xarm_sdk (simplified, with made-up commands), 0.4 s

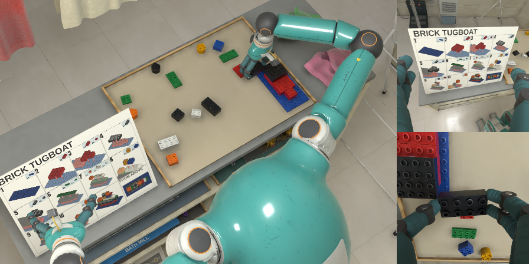R 432 -393 89, 1 1 -100, 6 100 1, 57, tips 0 -37 145, 12 37 146, -12 37 146. L 328 426 380, 73 -37 -58, -38 -92 11, 126, tips 0 75 145, 12 -74 147, -12 -74 147. Base. Camera -225 591 1720, 32 -36 -87, -68 -73 5
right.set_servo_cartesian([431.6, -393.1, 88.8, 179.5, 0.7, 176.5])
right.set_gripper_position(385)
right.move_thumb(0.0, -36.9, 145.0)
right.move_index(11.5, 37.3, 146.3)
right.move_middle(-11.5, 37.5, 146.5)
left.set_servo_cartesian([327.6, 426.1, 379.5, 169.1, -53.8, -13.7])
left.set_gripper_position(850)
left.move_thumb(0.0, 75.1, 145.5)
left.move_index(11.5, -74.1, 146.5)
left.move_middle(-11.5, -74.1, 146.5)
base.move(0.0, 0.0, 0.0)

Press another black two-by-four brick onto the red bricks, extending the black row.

right.set_servo_cartesian([362.9, -440.9, 93.3, 179.5, 0.2, 171.3])
right.set_gripper_position(285)
right.move_thumb(0.0, -6.4, 136.2)
right.move_index(11.5, 12.4, 141.2)
right.move_middle(-11.5, 13.6, 141.5)
left.set_servo_cartesian([327.5, 426.3, 379.4, 169.2, -53.7, -13.7])
base.move(0.0, -0.1, 0.0)
